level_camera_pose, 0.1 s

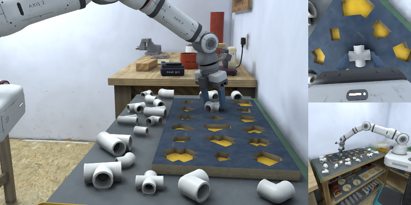R 211 287 1146, 20 97 16, 61 1 -79, 65. Base. Camera 349, 0 24 97, 100 1 0
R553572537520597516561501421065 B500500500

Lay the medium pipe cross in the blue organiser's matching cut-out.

R553573537520597516561501421056
